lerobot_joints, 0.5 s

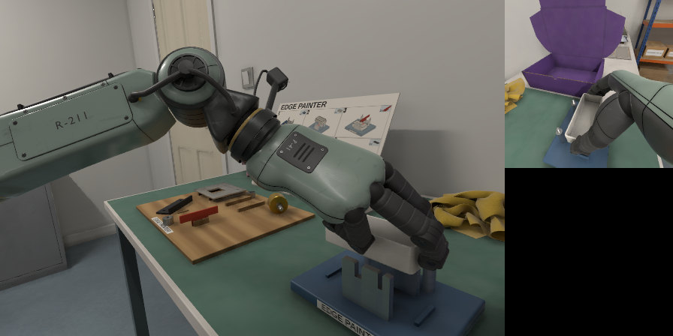R joints 35 19 87 -23 -62 79, 624 -437 103, 57 -10 -81, -16 -99 1, 105, tips 19 -4 148, 31 120 150, 8 119 150, -14 52 67. Torso joints 677. Camera 310 -566 251, 68 70 -20, 71 -70 -7
{"j1.pos": 34.8, "j2.pos": 19.1, "j3.pos": 87.0, "j4.pos": -23.4, "j5.pos": -61.6, "j6.pos": 79.3, "grip.pos": 91, "thumb_x.pos": 18.7, "thumb_y.pos": -4.2, "thumb_z.pos": 148.4, "index_x.pos": 30.6, "index_y.pos": 119.7, "index_z.pos": 150.3, "middle_x.pos": 8.0, "middle_y.pos": 119.4, "middle_z.pos": 149.9, "ring_x.pos": -14.2, "ring_y.pos": 51.9, "ring_z.pos": 67.5, "t1.pos": 676.6}

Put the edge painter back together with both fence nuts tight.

{"j1.pos": 34.9, "j2.pos": 19.0, "j3.pos": 85.3, "j4.pos": -23.5, "j5.pos": -59.9, "j6.pos": 79.9, "grip.pos": 78, "thumb_x.pos": 18.9, "thumb_y.pos": 20.6, "thumb_z.pos": 149.8, "index_x.pos": 30.5, "index_y.pos": 107.3, "index_z.pos": 152.9, "middle_x.pos": 8.2, "middle_y.pos": 105.4, "middle_z.pos": 149.9, "ring_x.pos": -14.2, "ring_y.pos": 51.9, "ring_z.pos": 67.5, "t1.pos": 676.6}
